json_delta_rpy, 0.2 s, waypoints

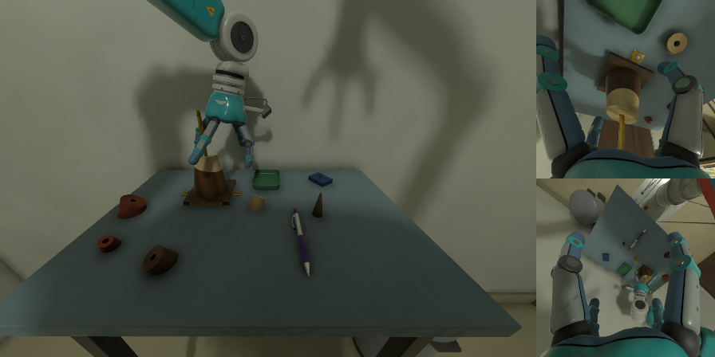R 408 -97 431, 0 0 -100, 0 100 0, 126, tips 0 -73 123, 72 0 123, 0 72 123, -72 0 123. L 527 161 95, -11 18 -98, -21 -97 -15, 109, tips 0 61 123, 96 0 108, 0 -62 124, -95 0 109. Base. Camera 168 12 241, 87 11 -48, 13 -99 0

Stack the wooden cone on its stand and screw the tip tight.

{"right": {"position": {"x": -0.1, "y": -0.1, "z": 0.0}, "rotation": {"roll": 0.0, "pitch": -0.1, "yaw": 0.0}}, "left": {"position": {"x": -0.4, "y": 0.5, "z": 31.4}, "rotation": {"roll": -0.5, "pitch": -1.4, "yaw": 15.5}, "grip": 0.78, "thumb": {"thumb_x": 0.0, "thumb_y": -6.0, "thumb_z": 0.0}, "index": {"index_x": -0.4, "index_y": 0.0, "index_z": 0.5}, "middle": {"middle_x": 0.0, "middle_y": 4.0, "middle_z": 0.0}, "ring": {"ring_x": -1.3, "ring_y": 0.0, "ring_z": -0.7}}, "base": {"forward": -0.3, "left": 0.0, "turn_left": 0.0}}
